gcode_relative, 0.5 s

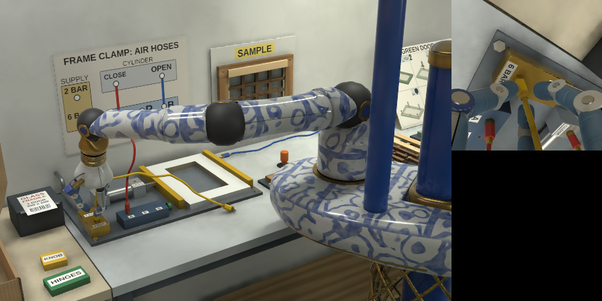R 608 310 884, 23 -11 -97, 87 -43 26, 19, tips 0 -19 146, 14 8 146, -15 8 146. Base. Camera -359 1292 1587, 47 -80 -38, -87 -50 -2

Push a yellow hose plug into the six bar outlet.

G91 G1 X0.0 Y0.0 Z0.0 A0.0 B0.0 C0.0 S25.8
M100 (middle) -2.0 1.7 -0.4
